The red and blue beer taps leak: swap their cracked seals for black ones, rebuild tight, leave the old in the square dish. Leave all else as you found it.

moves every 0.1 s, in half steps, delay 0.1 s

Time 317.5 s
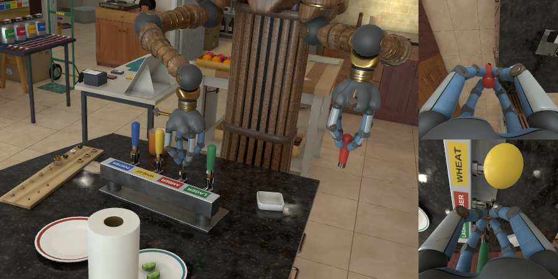C524 R489673605500600500588500547014t500483677i517499678m500516678r484500678e445583700 L602625553500600500408500461023t500522678i521502679m500480678r478500679e655576642

R499496503500406500500 Lt499491495
R499496503500406500500 Lt499491495
R499496504500406500500 Lt499491495
R499496504500406500500 Lt499491495
R499496503500406500500 Lt499491496
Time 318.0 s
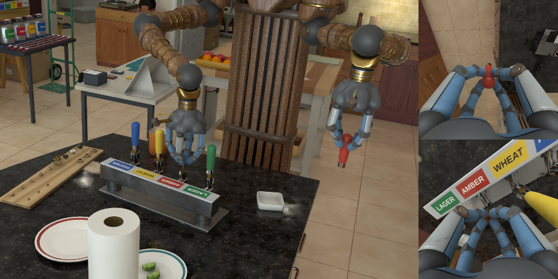C524 R489673605500600500517500599014t500483677i517499678m500516678r484500678e445584700 L602625553500600500408500461023t500522678i521501679m500480678r479500679e655576642

R499496503500406500500 Lt499491496
R499496504500406500500i481501489m499482489 Lt499491495
R499496504500406500500 Lt499491495
R499496504499406498500 Lt499491495
R499496504499406498500 Lt499491495
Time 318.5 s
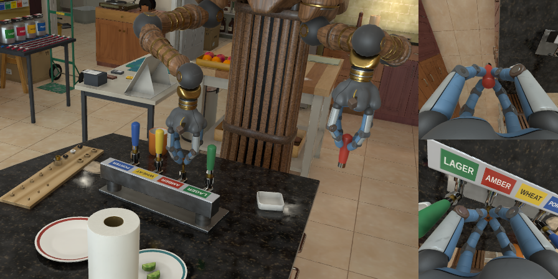C524 R489672605500600500433500574014t500483677i517499678m500516678r484500678e445584700 L602625553500600500408500461023t500522678i521501679m500480678r479500679e655576642

R499496504500408500500 Lt499491495
R499496503500408500500 Lt499491495
R499496503500406500500 Lt499491496
R499498504500406500500 Lt499491496
R499498504500406500500 Lt499491496
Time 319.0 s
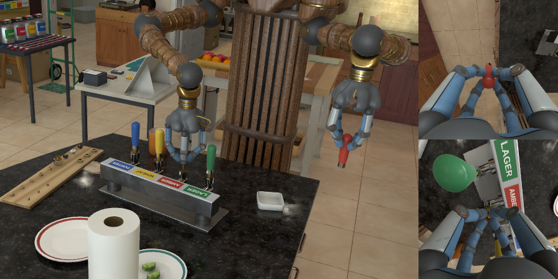C524 R489672605500600500400500494014t500483677i517499678m500516678r484500678e445585700 L602625553500600500408500461023t500522678i521501679m500480678r479500679e655576642

R497496505500406500500 Lt499491495
R497496503500406500500 Lt499491495
R499496503500406500500 Lt499491495
R499496504500406500500 Lt499491495
R499496504500408500500 Lt499491495
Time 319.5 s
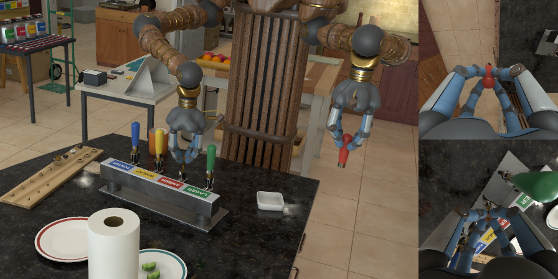C524 R489671605500600500443500418014t500483677i517499678m500516678r484500678e444585700 L602625553500600500408500461023t500522678i521501679m500480678r478500679e655576642

R499498503500438500500 Lt499491495
Lt499491496
Lt499491496i490498495
R499496504500500500500 Lt499491495
Lt499491495
